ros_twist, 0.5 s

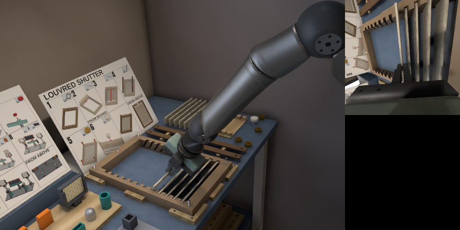R 613 162 863, 57 -7 -82, -82 1 -57, 5. Base. Camera 118 818 1459, 52 -72 -45, -83 -55 -8

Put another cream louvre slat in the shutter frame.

twist: {linear: {x: 0.034, y: -0.004, z: -0.051}, angular: {x: 0.10, y: 0.00, z: 0.07}}
gripper: {position: 0.000}
cmd_vel: {linear: {x: 0.000, y: 0.000}, angular: {z: 0.000}}
